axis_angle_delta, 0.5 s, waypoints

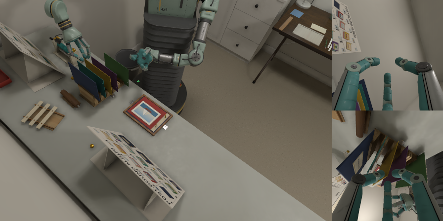R 444 -441 190, 37 46 -81, -79 62 -1, 22, tips 0 -17 147, 17 10 147, -17 10 147. L 490 -154 251, 81 -15 57, -40 57 72, 40, tips 0 28 147, 24 -14 146, -24 -14 147. Base. Camera 1271 -106 968, -56 10 -82, -1 99 12

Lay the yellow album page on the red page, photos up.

right position: 0.4 0.6 -1.0; rotation: 0.24 -0.05 0.97 0.4; gripper: 0.0; thumb: 0.0 1.1 0.0; index: -0.9 -0.5 0.0; middle: 0.8 -0.4 0.0
left position: 0.0 0.1 -0.1; rotation: 0.14 0.83 0.53 0.2; gripper: 4.0; thumb: 0.0 0.0 0.0; index: 0.0 0.0 0.0; middle: 0.0 0.0 0.0
base: 0.1 0.0 0.0
